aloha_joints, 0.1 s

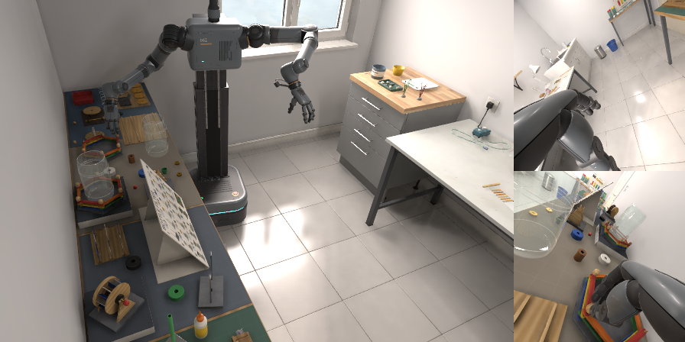R joints -44 21 36 118 60 -53 -29, 245 -562 91, 6 -1 -100, 99 -12 6, 4, tips 17 35 124, 24 55 125, 6 57 125, -13 40 67. L joints 50 91 -55 111 -122 67 -108, 544 340 271, 0 1 -100, -87 -50 0, 96, tips 17 13 122, 29 -106 123, 6 -107 125, -18 -107 121. Torso joints 772. Base. Camera 2043 -312 1143, -76 23 -61, 25 97 6
[0.874, 1.590, -0.951, 1.931, -2.128, 1.165, -1.882, 1.00, 0.017, 0.013, 0.122, 0.029, -0.106, 0.123, 0.006, -0.107, 0.125, -0.018, -0.107, 0.121, -0.774, 0.373, 0.622, 2.052, 1.050, -0.931, -0.509, 0.04, 0.017, 0.035, 0.124, 0.024, 0.055, 0.125, 0.006, 0.057, 0.125, -0.013, 0.040, 0.067, 0.772, 0.000, 0.000, 0.000]

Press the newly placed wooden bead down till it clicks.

[0.874, 1.590, -0.951, 1.931, -2.128, 1.165, -1.882, 1.00, 0.017, 0.013, 0.122, 0.029, -0.106, 0.123, 0.006, -0.107, 0.125, -0.018, -0.107, 0.121, -0.774, 0.373, 0.622, 2.052, 1.051, -0.931, -0.509, 0.00, 0.017, 0.039, 0.124, 0.024, 0.052, 0.125, 0.006, 0.052, 0.125, -0.013, 0.040, 0.067, 0.772, 0.000, 0.000, 0.000]
